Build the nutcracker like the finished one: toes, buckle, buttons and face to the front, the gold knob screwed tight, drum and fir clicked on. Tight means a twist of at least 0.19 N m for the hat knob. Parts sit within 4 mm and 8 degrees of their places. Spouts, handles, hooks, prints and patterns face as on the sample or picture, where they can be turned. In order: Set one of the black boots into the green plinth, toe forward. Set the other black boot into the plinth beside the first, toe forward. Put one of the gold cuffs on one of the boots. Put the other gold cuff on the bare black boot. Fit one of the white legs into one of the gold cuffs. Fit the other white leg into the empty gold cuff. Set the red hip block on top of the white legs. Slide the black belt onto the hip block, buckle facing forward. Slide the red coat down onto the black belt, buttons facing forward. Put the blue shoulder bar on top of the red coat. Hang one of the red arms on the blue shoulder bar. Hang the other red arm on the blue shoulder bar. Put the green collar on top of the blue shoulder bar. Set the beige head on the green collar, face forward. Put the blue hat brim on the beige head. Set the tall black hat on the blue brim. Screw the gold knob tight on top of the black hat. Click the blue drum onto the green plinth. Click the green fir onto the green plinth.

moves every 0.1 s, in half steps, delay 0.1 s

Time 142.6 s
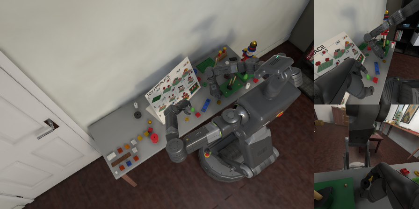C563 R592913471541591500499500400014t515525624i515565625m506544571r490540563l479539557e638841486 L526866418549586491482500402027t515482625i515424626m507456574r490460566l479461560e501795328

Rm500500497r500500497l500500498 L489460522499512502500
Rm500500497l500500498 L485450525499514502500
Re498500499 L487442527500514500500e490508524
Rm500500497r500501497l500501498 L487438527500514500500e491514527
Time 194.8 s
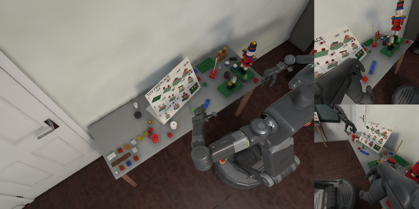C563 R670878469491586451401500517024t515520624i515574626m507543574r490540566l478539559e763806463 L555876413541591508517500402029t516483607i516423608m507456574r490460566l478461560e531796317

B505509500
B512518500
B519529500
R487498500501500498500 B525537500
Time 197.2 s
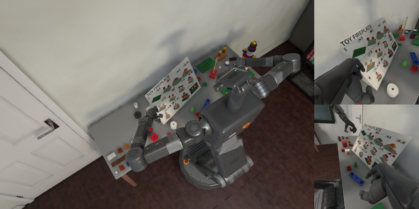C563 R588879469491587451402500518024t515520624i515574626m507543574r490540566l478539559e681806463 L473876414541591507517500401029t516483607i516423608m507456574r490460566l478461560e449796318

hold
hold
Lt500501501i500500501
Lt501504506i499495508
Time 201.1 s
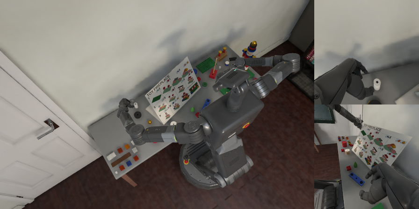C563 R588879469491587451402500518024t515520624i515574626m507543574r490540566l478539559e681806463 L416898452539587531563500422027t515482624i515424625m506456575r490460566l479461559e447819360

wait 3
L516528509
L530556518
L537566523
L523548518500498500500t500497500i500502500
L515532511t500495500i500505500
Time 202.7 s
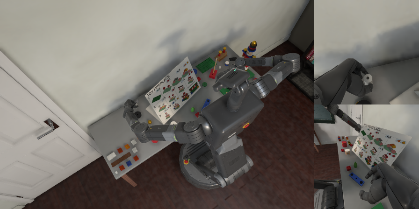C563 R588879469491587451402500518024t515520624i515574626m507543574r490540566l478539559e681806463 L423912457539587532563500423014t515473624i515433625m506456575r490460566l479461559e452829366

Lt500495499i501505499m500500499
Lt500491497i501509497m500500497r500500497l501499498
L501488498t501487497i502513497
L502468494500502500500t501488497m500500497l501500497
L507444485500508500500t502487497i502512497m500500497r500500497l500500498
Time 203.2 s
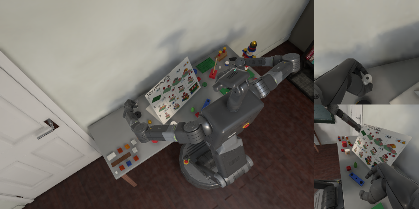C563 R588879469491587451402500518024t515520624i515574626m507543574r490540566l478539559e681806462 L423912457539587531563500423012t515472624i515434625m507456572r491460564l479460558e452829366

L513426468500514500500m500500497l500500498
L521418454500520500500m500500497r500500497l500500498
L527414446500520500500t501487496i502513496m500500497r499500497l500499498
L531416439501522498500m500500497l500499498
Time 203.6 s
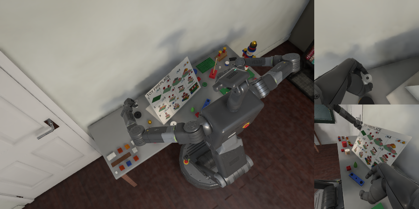C563 R588879470491587451402500518024t515520624i515574626m507543574r490540566l478539559e681806463 L425899452541587528557500418011t516471624i516435625m507456569r491460561l479460555e447819357

L532422437501522498500m500500497r500499497l500499498e489442427
L530432441501520498500i501513496m500500497r500499498l500499498e494450435
L528444448500516500500e501464441
L521462463500512500500m500499498r500499499l500499498e504482457
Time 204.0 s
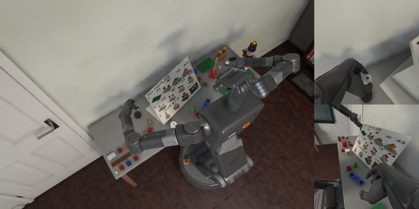C563 R588878469491587451402500518024t515520624i515574626m507543574r490540566l478539559e681806462 L431884440544587523545500411011t515472624i516435625m507456565r490459557l478459553e444808342

L511480480e500488481
Le498496499
Lm500500499r499499499
hold
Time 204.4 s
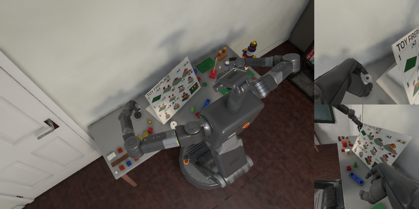C563 R588879469491587451402500518024t515520624i515574626m507543574r490540566l478539559e681806463 L434880435545587520540500409012t515472624i515435625m507455563r490458557l478458551e444805337

hold
B494498500
B485495500
B473492500
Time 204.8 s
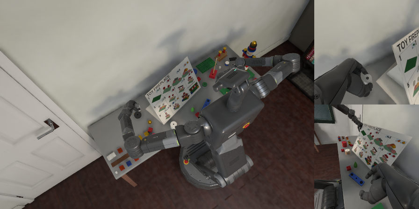C563 R588879469491587451402500518024t515520624i515574626m507543574r490540566l478539559e681806462 L434880435546587520541500409012t515472624i515435625m507455562r490458556l478458551e445805336

B462489500
B452486500
L506494496 B445484500
L502496501500500500500 B440482500
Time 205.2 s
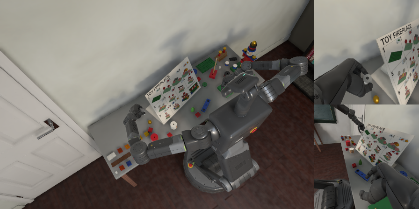C563 R599879459491587451402500517024t515520624i515574626m507543574r490540566l478539559e693805452 L446880425546587520540500409012t515472624i515435625m507455562r490458556l478458551e456805326

B437481500
B437481500
B438482500
B441483500
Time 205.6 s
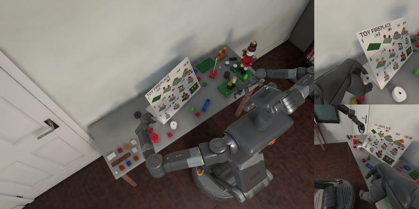C563 R620879442491587451402500518024t515520624i515574626m507543574r490540566l478539559e713806435 L466879408546586520540500409012t515472624i515435625m507455562r490458556l478458551e476805310

B446484500
B454486500
B463489500
B473492500
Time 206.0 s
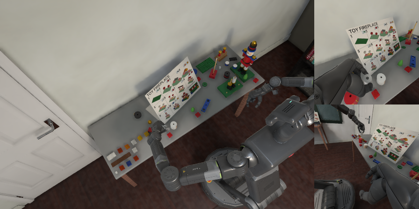C563 R638878426491587451402499518024t515520624i515574626m507543574r490540566l478539559e730806420 L484879392546587521540500409012t515472624i515435625m507455562r490458556l478458551e494805294

B485496500
B496497500
B504493500
B509483500
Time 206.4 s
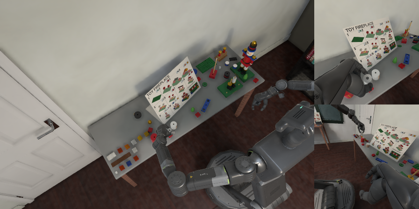C563 R644878421491587451402499518024t515520624i515574626m507543574r490540566l478539559e736806415 L490879387546587521541500409012t515472624i515435625m507455562r490458556l478458551e500805290

B513473499
B517463499
B521455499
B525448500
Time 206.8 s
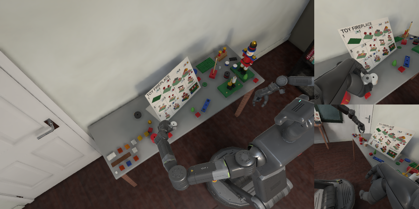C563 R649878430491587451402500518024t515520624i515574626m507543574r490540566l478539559e742806424 L495879396546586520540500408012t515472624i515435625m507455562r490458556l478458551e505805299

B527443500
L497502501 B529439499
B531437499
B531437499
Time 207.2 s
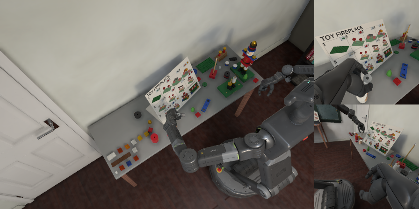C563 R663879452491587451402500518024t515520624i515574626m507543574r490540566l478539559e756806445 L509879418546586520540500408012t515472624i515435625m507455562r490458556l478458551e519805321

B530437499
B529439499
B528442499
B526448500
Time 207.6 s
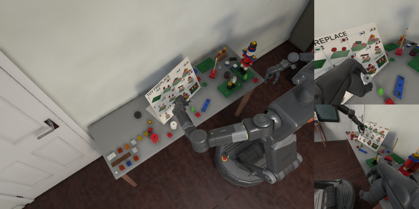C563 R678879477491587451402500518024t515520624i515574626m507543574r490540566l478539559e771806470 L524879444546587520540500408012t515472624i515435625m507455562r490458556l478458551e534805345

B522455500
B518463500
B514471499
B509480499
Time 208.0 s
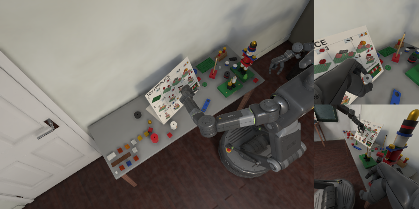C563 R690879496490586451402500518024t515520624i515574626m507543574r490540566l478539559e782806488 L536879463546587520540500408012t515472624i515435625m507455562r490458556l478458551e545805364

B505490500
hold
hold
hold
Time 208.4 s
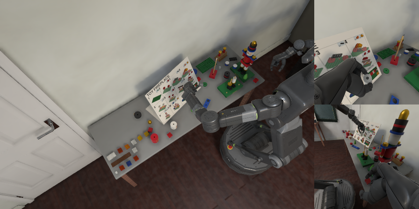C563 R693879501490587451402500518024t515520624i515574626m507543574r490540566l478539559e786806493 L539879468546587520540500408012t515472624i515435625m507455562r490458556l478458551e548805369

hold
hold
L527468513499502502500
L551440523499504504500
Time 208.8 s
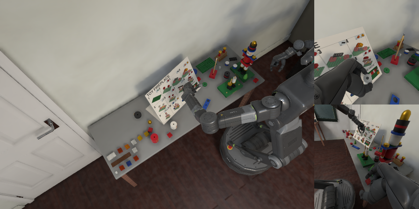C563 R693879500491587451402500518024t515520624i515574626m507543574r490540566l478539559e786806493 L538880467546586520540500408012t515472624i515435625m507455562r490458556l478458551e548805369

L572420530499506504500
L584422532499506502500
L592432533499506502500
L602444534500506500500
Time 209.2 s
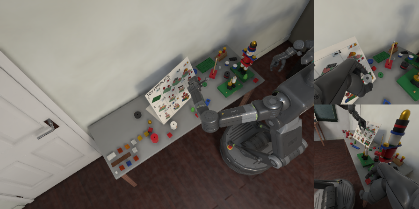C563 R693879500491587451402500518024t515520624i515574626m507543574r490540566l478539559e786806493 L551867472545588518537500407012t515472624i515435625m507455562r490458556l478458551e548799368

L609462532500506500500e494476530
L614478531501506498500
L616492532501508498500
L616506530499508496500
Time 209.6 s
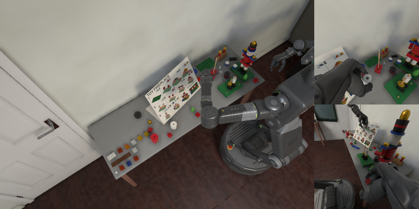C563 R693879500491587451402500518024t515520624i515574626m507543574r490540566l478539559e786806493 L571859479545588516533501406012t515472624i515435625m507455562r490458556l478458551e547794373

L613520527501506496500
L609532526501502496500
L604542524
L596544523501496498500
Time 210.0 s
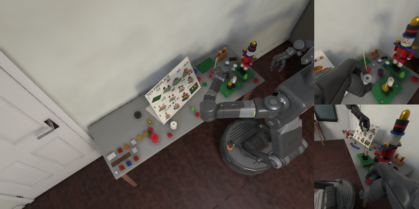C563 R693879500491587451402500518024t515520624i515574626m507543574r490540566l478539559e786806493 L594862484547587514529500404012t515472624i515435625m507455562r490458556l478458551e546798385

L578538520501494498500e516558554
L561528514502492501500e515546543
L531514508e511526525
L512504502500496500500
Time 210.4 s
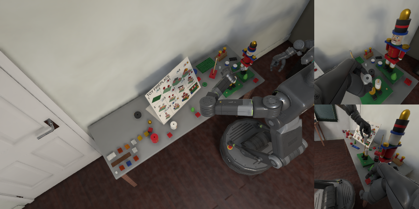C563 R693879500491587451402500518024t515520624i515574626m507543574r490540566l478539559e786806493 L610870489547587516532500405012t515472624i515435625m507455562r490458556l478458551e549809396

L499500497500498500500
L499500497
hold
hold
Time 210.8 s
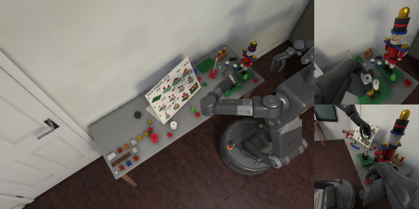C563 R693879500491587451402500518024t515520624i515574626m507543574r490540566l478539559e786806493 L612871489547587517533500406012t515472624i515435625m507455562r490458556l478458551e550811397

hold
hold
L497498497
hold
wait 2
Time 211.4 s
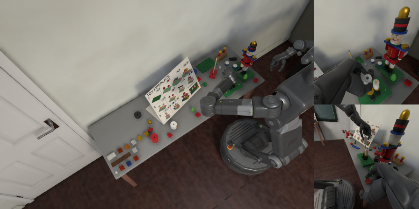C563 R693879500491587451402500518024t515520624i515574626m507543574r490540566l478539559e786806493 L611871489547587517533501406012t515472624i515435625m507455562r490458556l478458551e549811397

hold
L498498499
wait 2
L500502500
L501508503498500499500
L501510503
L502512501
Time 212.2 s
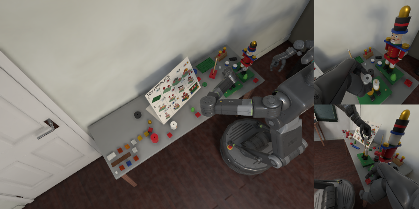C563 R693879500491587451402500518024t515520624i515574626m507543574r490540566l478539559e786806493 L612872489547587516533500406012t515472624i515435625m507455562r490458556l478458551e550811397

L501512498
L501512498
L499510497
L498508499
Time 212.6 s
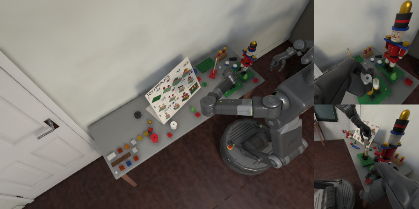C563 R693879500491587451402500518024t515520624i515574626m507543574r490540566l478539559e786806493 L612874489547587516533500406012t515472624i515435625m507455562r490458556l478458551e550813398

L498504499
hold
hold
L499530497
